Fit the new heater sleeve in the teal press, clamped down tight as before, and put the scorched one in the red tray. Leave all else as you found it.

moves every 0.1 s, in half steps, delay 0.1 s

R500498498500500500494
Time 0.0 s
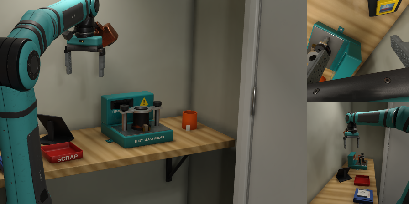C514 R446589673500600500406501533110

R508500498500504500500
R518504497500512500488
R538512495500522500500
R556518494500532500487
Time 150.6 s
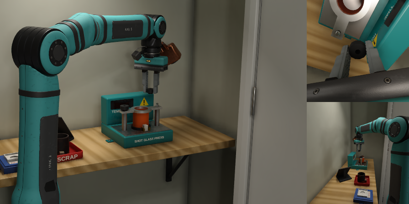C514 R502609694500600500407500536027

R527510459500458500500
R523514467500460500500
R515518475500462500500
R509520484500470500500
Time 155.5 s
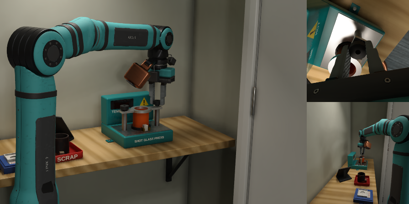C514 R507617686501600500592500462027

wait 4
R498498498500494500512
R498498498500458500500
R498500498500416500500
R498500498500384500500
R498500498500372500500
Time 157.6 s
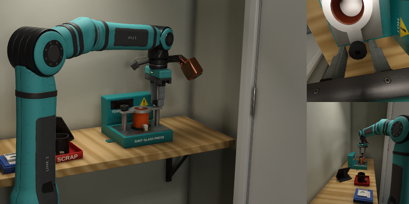C514 R507617686500600500445500583039

R498496498502370500500
R500498498500370500500
R500498498500368500500
R498498498502368500500
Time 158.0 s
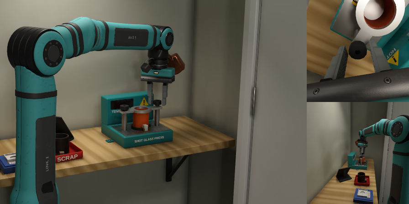C514 R507617686500600500402500520039

R498498498502368500500
R498498498502370500500
R500498498500370500500
R498496500500370500500
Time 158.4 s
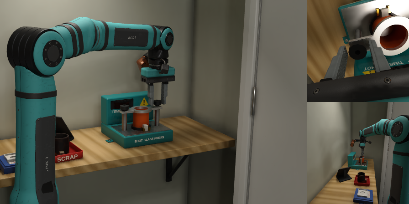C514 R507617686500600500417500445039

R498496500500368500500
R498496500500368500500
R500498498500370500500
R500498498500376500494
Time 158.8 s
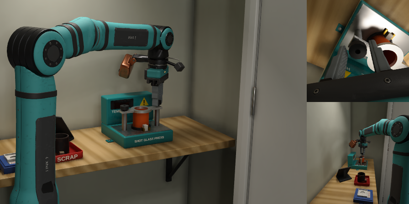C514 R507617686500600500480500402039

R498498498500412500500
R498498498500460500484
R498498498500528500500
R498498498500582500500
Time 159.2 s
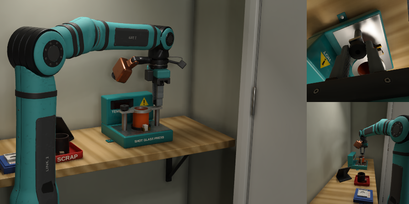C514 R507617686500600500536500407027

R498498498500616500500
R498498498500630500500
R498498498500632500500
R498498498500632500500
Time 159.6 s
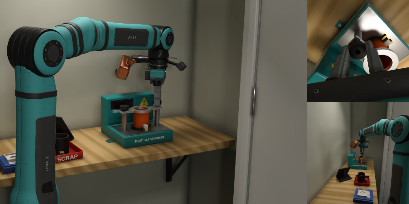C514 R507617686500600500480500402027

R498498498500632502500
R498498498500632502500
R498498498500630502500
R498498498500630502500
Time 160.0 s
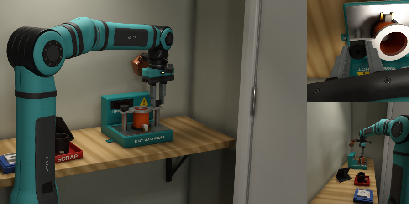C514 R507617686500600500416500445027

R498498498500632502500
R498498500500632502500
R498498500500632502500
R500498500500632502500
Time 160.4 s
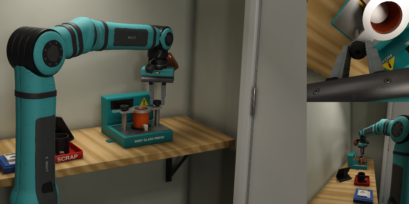C514 R507617686501600500402501520027

R500498498500632502500
R500498498502632502500
R500498498502630500500
R500498498502630500500
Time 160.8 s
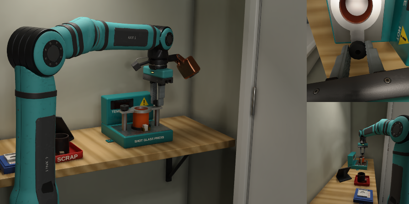C514 R507617686500600500445500584027

R500498498500632500500
R500498498500632500500
R500498498500632500500
R500498498500632500500
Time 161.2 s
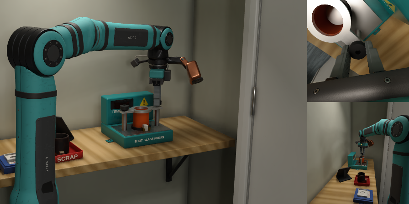C514 R507617686500600500520500598027

R500498498500632500500
R500498498500632500500
R500498498500630500500
R500498498500630500500
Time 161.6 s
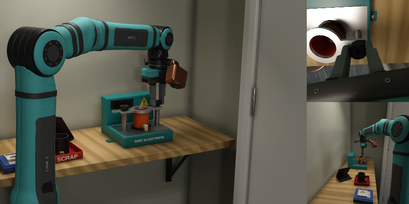C514 R507617686500600500584500555027

R500498498500632502500
R500498498500624502500
R500498498500588500500
R498498498500546500500
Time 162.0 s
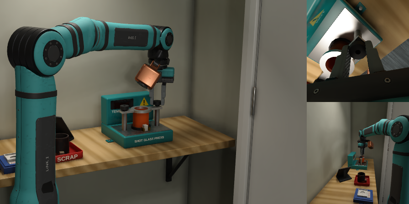C514 R507617686500600500598500481027

hold
hold
hold
hold
R498498496500456500512
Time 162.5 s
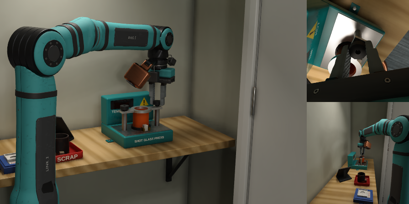C514 R507617686500600500592500461027

R498498498500412500500
R500498498500380500500
R500498500500372500500
R498498498500370500500
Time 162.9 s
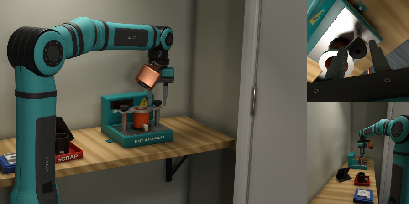C514 R507617686500600500600500500039

R498496498502368500500
R498496498502368498500
R498498498502368498500
R498498498500368498500
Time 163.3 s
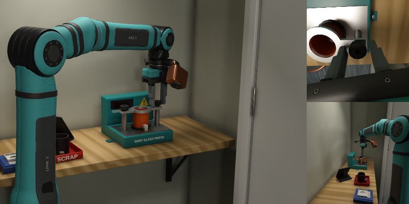C514 R507617686499600500571500571039

R498498498500370498500
R498498500500370498500
R498498498502370500500
R498498498502368500500
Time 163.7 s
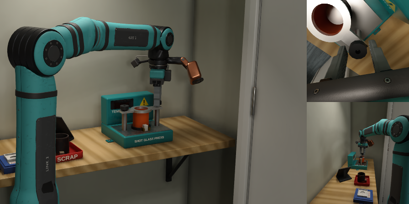C514 R507617686500600500501500600039

R500498498502368500500
R498496498502368498500
R498496498502370498500
R498496498502370500500
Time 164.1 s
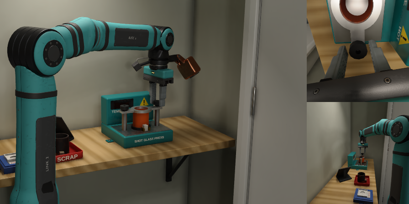C514 R507617686500600500429500571039

R498498498500370500500
R500498500500368500500
R498498500500368500500
R498498498500368500500
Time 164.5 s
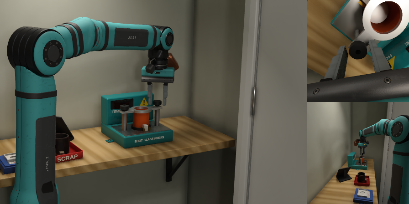C514 R507617686500600500400500501039

R498498498502370500500
R498498498502370500500
R500498498500370500500
R500498498500368500500
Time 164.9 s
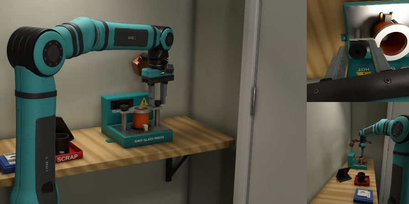C514 R507617686500600500429500430039

R500498500500368500500
R498498500500370500500
R498498498500376498494
R498498498500412498500
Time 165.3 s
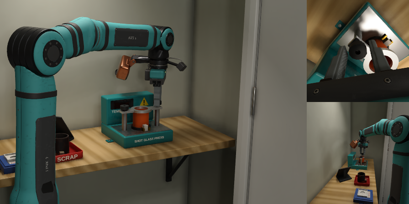C514 R507617686500600500499500400039

R498496498500458500484
R498498498498528500500
R498498498498582502500
R498498498500618500500
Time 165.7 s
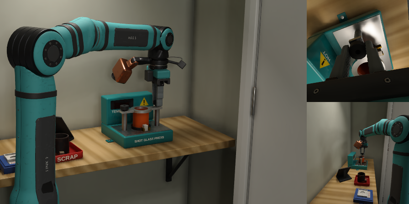C514 R507617686500600500532500405027

R498498498500628502500
R498498498500632500500
R498498498500632502500
R498498498500632502500
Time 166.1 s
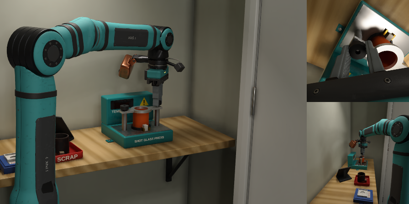C514 R507617686500600500461500408027

R498498498500630502500
R498498498500630502500
R498498498500632502500
R498498498500632502500
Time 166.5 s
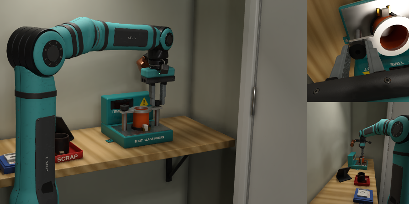C514 R507617686501600500408501462027

R498498498500632502500
R498498498500630502500
R498498498502630502500
R500498498502632502500
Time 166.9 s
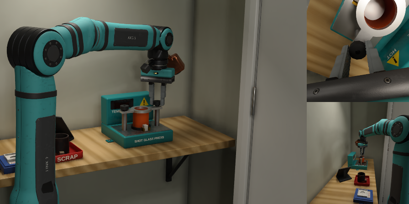C514 R507617686501600500408501539027

R500498498502632502500
R500498498500632500500
R500498498500630500500
R500498498500632500500
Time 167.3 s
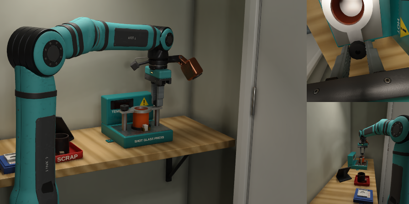C514 R507617686500600500462500592027

R500498498500632500500
R500498498500632500500
R500498498500630500500
R500498498500630500500
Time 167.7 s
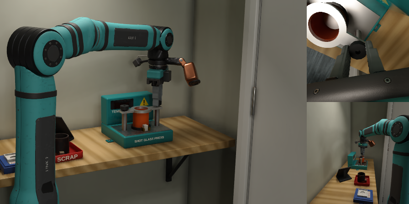C514 R507617686500600500539500592027

R500498498500632502500
R500498498500632502500
R500498498500632502500
R500498498500630502500
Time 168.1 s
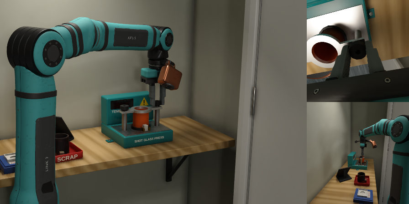C514 R507618686501600500592499538027

R498498498500624502500
R498498498500588502500
hold
hold
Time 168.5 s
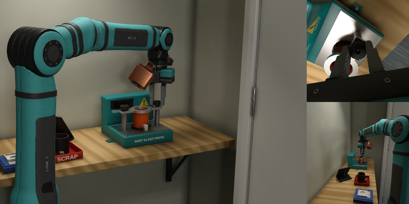C514 R507618686501600500595499468027

hold
hold
R498498498502458502512
R498498498502414502500
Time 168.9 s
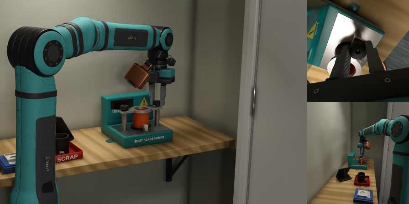C514 R507618686501600500593499462027

R500498498500380500500
R500498498500370500500
R498498498500368498500
R498496498500368500500
